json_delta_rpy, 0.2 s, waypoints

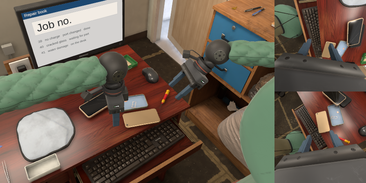R 570 -290 161, 19 61 -77, 95 -31 -1, 61. L 572 -24 173, 0 0 -100, 95 -30 0, 60. Base. Camera 95 211 824, 58 -40 -71, -53 -85 4

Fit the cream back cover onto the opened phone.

{"done": true}
